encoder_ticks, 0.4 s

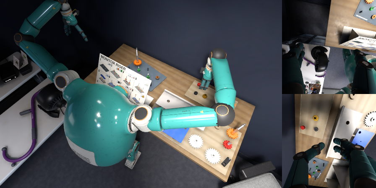R joints 110 94 -86 96 -71 94 13, 444 -417 1077, -1 1 -100, -98 -21 1, 22, tips 0 -20 145, 12 19 147, -12 19 147. L joints 149 104 -102 104 -61 115 -58, 332 410 1216, -1 -1 -100, 0 -100 1, 126, tips 0 75 145, 12 -74 147, -12 -74 147. Torso joints 465. Base. Camera -222 -386 1876, 46 28 -84, 48 -88 -3
3295,3120,1067,3139,1240,3120,2193,22,0,-20,145,12,19,147,-12,19,147,3738,3236,890,3228,1356,3358,1387,126,0,75,145,12,-74,147,-12,-74,147,465,0,0,2048

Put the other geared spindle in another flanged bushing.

3245,3236,1074,3092,1222,3124,2025,22,0,-19,146,12,19,147,-12,19,147,3738,3236,890,3227,1355,3358,1386,126,0,75,145,12,-74,147,-12,-74,147,465,0,0,2048
